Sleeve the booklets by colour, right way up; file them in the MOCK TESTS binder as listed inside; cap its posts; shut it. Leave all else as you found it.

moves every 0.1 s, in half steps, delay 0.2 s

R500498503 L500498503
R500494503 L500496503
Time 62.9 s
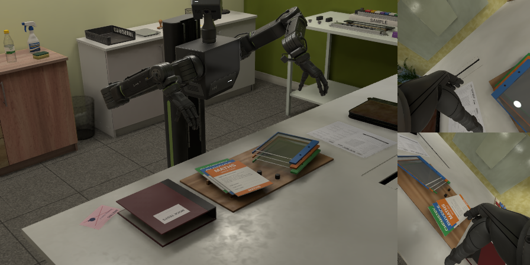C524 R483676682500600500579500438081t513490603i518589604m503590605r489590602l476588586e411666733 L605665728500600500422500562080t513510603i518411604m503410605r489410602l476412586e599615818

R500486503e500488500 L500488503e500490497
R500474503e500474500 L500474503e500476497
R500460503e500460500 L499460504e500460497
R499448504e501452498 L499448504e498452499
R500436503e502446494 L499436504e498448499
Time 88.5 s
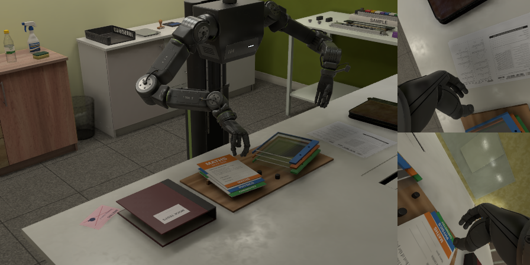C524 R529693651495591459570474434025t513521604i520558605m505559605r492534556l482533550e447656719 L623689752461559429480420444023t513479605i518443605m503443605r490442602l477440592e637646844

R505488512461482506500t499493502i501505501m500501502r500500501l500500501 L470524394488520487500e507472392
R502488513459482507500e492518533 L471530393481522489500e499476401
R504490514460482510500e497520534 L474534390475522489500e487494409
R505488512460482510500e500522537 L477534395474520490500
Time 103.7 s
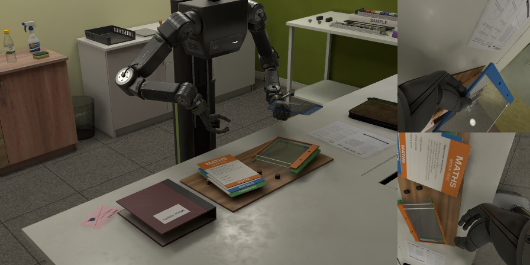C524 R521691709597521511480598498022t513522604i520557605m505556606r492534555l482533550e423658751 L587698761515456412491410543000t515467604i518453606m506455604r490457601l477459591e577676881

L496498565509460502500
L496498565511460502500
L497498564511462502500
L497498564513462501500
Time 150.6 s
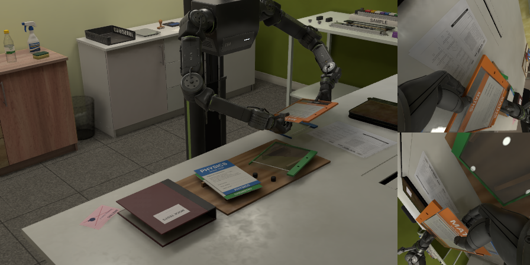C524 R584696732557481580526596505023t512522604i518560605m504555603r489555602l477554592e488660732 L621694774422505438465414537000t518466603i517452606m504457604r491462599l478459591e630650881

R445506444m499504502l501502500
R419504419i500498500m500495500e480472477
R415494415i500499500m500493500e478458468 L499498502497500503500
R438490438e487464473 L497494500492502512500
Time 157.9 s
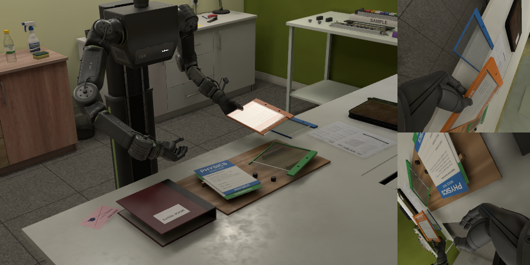C524 R477696677558480579526596505023t513522604i518557605m503558605r489557602l477559592e393653688 L537698766554487417458410487000t516468604i517454606m502456604r490461599l478459591e476671866

B497490500
hold
hold
hold
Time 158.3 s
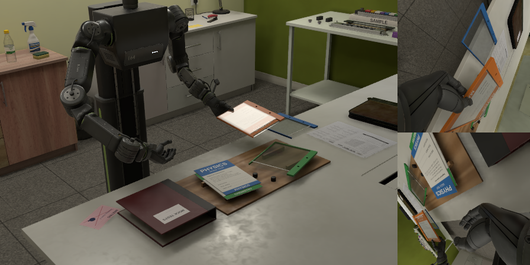C524 R468696673558480579526596505023t513522604i518557605m503558605r489557602l477559592e384653685 L528698762554487417458410487000t516468604i517454606m502456604r490461599l478459591e467671862

hold
hold
hold
hold
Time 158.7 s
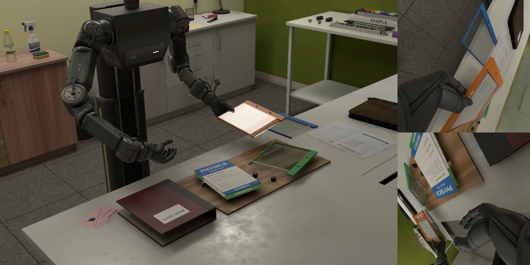C524 R469696673558480579526596505023t513522604i518557605m503558605r489557602l477559592e384653685 L529698763554487417458410487000t516468604i517454606m502456604r490461599l478459591e467671862

hold
L505530504490498499500
L510562506482498503500
L513584509476498503500
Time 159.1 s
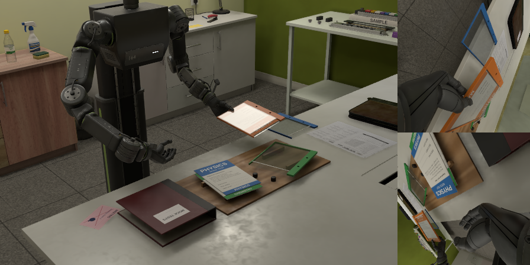C524 R469696673558480579526596505023t513522604i518557605m503558605r489557602l477559592e384653685 L529698763554487417458410487000t516468604i517454606m502456604r490461599l478459591e467671862

L512588510475498505500
L512588510476498503500
L509586508479498506500
L502574507486498504500e437522395
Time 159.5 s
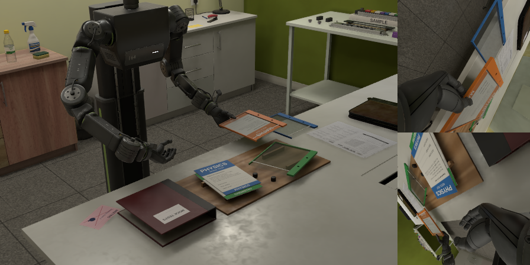C524 R469696673558480579526596505023t513522604i518557605m503558605r489557602l477559592e384653685 L531710764555478419459409497000t516468604i517454606m502456604r490461599l478459591e457675854

L497556503e468514427
L500530503e489508461
L500512503497500500500e496504483
Le500500494
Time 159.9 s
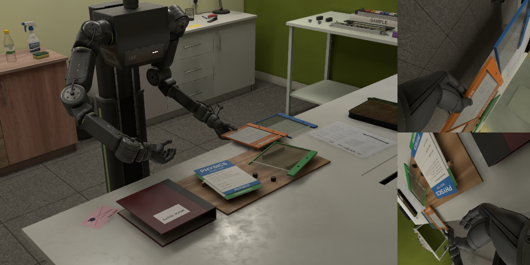C524 R468696673558480579526596505023t513522604i518557605m503558605r489557602l477559592e384653685 L533724765556471422461408506000t516468604i517454606m502456604r490461599l478459591e445679837

hold
hold
L500500500500500500500t498467481i499524487m501506497
Lt497488496i500509497m501502499r500501500
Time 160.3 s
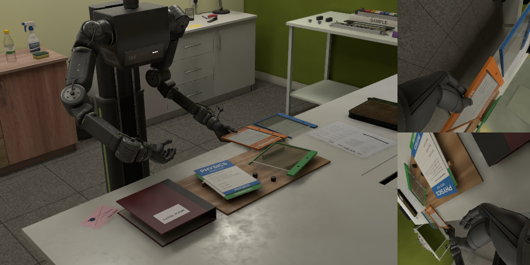C524 R469696673558480579526596505023t513522604i518557605m503558605r489557602l477559592e384653685 L533726765556471423462408507000t516468604i517454606m502456604r490461599l478459591e444680835

Lt500501500i500499500m500499500r500499500l500499500
Lt499501500m500498500r500498500l500498500
Lt499501499i500498500m499498500r500497500l500497500
Lt499501499i500498500m499497500r500497500l500497500
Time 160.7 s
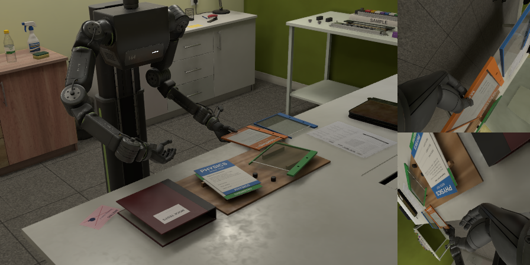C524 R468696673558480579526596505023t513522604i518557605m503558605r489557602l477559592e384653685 L533726765556471423462408506002t517470605i517453606m503456604r490461600l478459591e445680835

Lt499504499i500494499m500494500r500493501l499493500
Lt497509500i500491500m500490501r499488502l499489501
Lt497507501i500493500m501491501
Lt497503501r499492501l500491501
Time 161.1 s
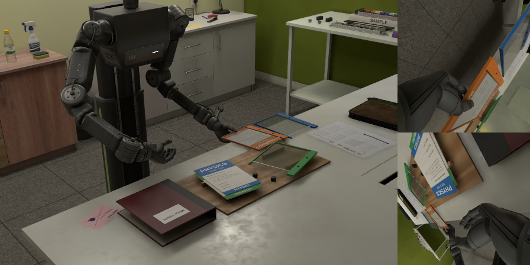C524 R469696673558480579526596505023t513522604i518557605m503558605r489557602l477559592e384653685 L533726765556471423462408506009t516472604i517450606m502452604r490456600l478454591e444680835

Lr500495501
Lt499499500
hold
Li500501500
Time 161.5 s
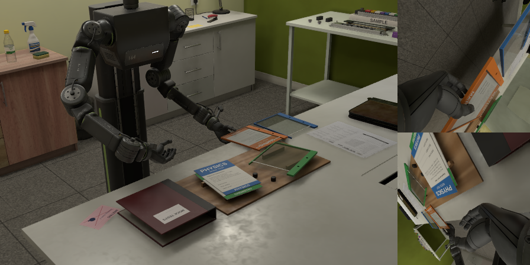C524 R469696673558480579526596505023t513522604i518557605m503558605r489557602l477559592e384653685 L533726765556471423462408506023t513479605i517443606m503443605r489444602l477442592e444680835

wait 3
Re501490493
hold
R495498503499508502500t500502500i500499500m500499500r500499500l500499500e479482490 L491500513
R483496507499522502500t501510498i500495499m501497499 L475502534e478488516
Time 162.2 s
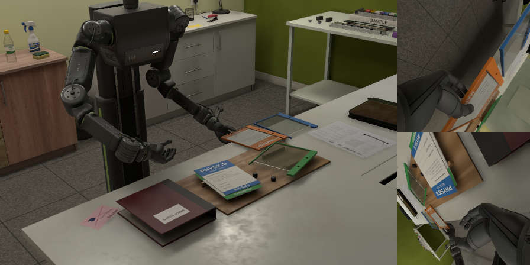C524 R468696673558480579526596505023t513522604i518557605m503558605r489557602l477559592e384652684 L533726765556471423462408506022t513478605i517444606m503443605r490443602l477442592e444680835

R472494510497536503500t500503500i500498500m500498500 L463502552e468480528
R467490516496542502500t501509498i500494499m500496499 L457502561e466474536
R469488521493544499500t499495501i500502500m500500501 L463482555e472470547
R472490523491542498500m500501500 L476450540e483466565
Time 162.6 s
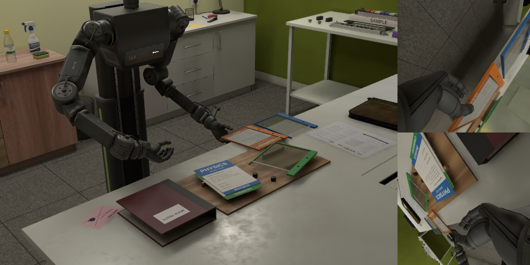C524 R466696674569482570525597500015t513527604i518554605m503555605r489556602l477558592e376650684 L528726770556471423462408506022t513478605i517444606m503443605r490443602l477441592e441678837

R475490523489542498500i500503501 L485422524e491462574
R475490523487542499500 L491404513e497460574
R475490523483540501500 L492396512
R475490523482540503500 L494390510
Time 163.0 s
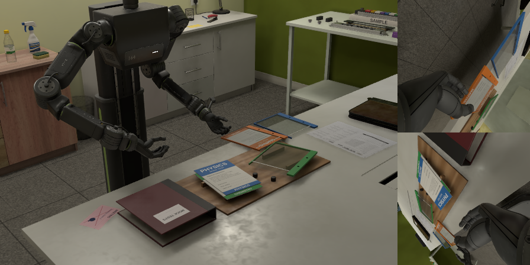C524 R462694677585485551524596487020t512523604i518556605m503556605r489556602l477558592e359646687 L524717777556472423462408506022t513478605i517444606m503443605r490443602l477441592e438672848

R477490520482538506500 L495410509
R481490518485536505500 L498446506
R483488514485534505500e506426466
R478488507485536508500
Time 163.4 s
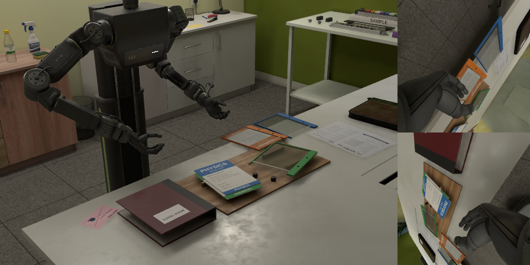C524 R457693680595492530517595472020t512523604i518555606m503556605r489556602l477558592e350638689 L522700778556472422462408506022t513478605i517444606m503443605r490443602l477441592e439664861

R472494502485538514500
R467498501489538519500
R467500498492538522500
R468500494495538524500
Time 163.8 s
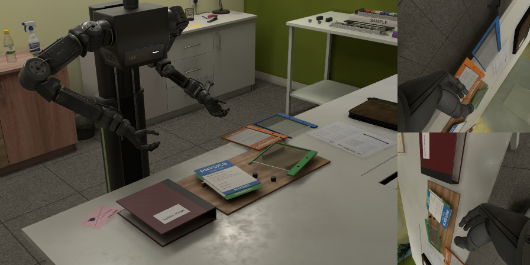C524 R453691680600500506502592460020t512523604i518555606m503556605r489556602l477558592e351625683 L523698779556471423462408506022t513478605i517444606m503443605r490443602l477441592e440663862

R471500488497536524500
R472500484502536525500
R473500479505536525500
R473500476509536523500
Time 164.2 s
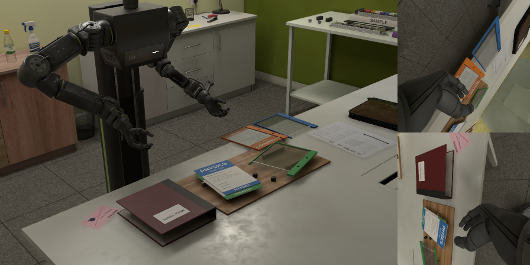C524 R447692677597515483479590461020t512523604i518555606m503556605r489556602l477558592e352623682 L522698779556471423461408506022t513478605i517444606m503443605r490443602l477441592e440664862

R474500472510536522500
R474500469514536520500
R475500468515536519500
R475502468518536519500
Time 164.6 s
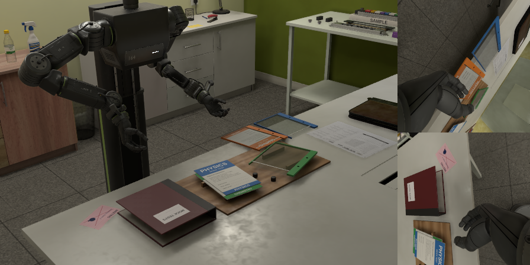C524 R443692672590528466462588471020t512523604i518555606m503556605r489556602l477558592e353622681 L522698779556471423461408506022t513478605i517444606m503443605r490443602l477441592e440664862

R475502465520538517500
R476504463521538516500
R477504462519536514500
R476504461521536513500
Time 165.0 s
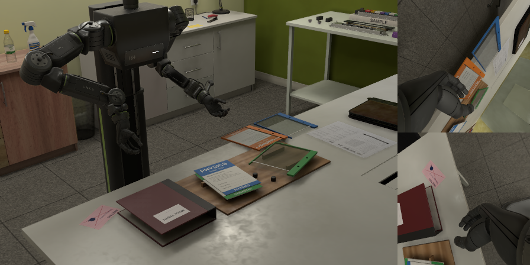C524 R437693666577542452448585491020t512523604i518555606m503556605r489556602l477558592e354620680 L522698779556471423461408506022t513478605i517444606m503443605r490443602l477441592e440664862

R476502461519538511500e514484491
R476502461521538510500
R477504459522540508500
R479504460520538507500
